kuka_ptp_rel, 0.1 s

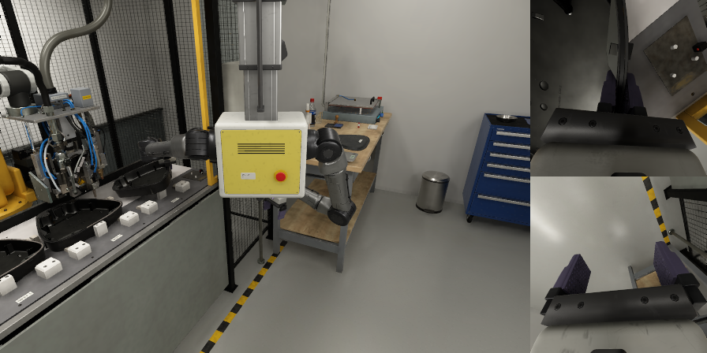R joints 14 21 -54 118 29 -101 110, 310 -44 11, 0 14 -99, 73 67 9, 94. L joints 65 52 -78 49 -103 45 18, 667 580 110, 48 11 -87, 30 -95 5, 12. Torso joints 442. Base. Camera -1093 -39 837, 91 2 -41, 2 -100 -1

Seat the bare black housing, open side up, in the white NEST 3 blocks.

R: PTP_REL {A1 0.03, A2 -0.04, A3 0.00, A4 -0.05, A5 0.00, A6 0.01, A7 -0.01}
L: PTP_REL {A1 0.70, A2 -0.44, A3 -1.32, A4 0.38, A5 -3.12, A6 0.76, A7 1.76}
L: GRIP(0.0)
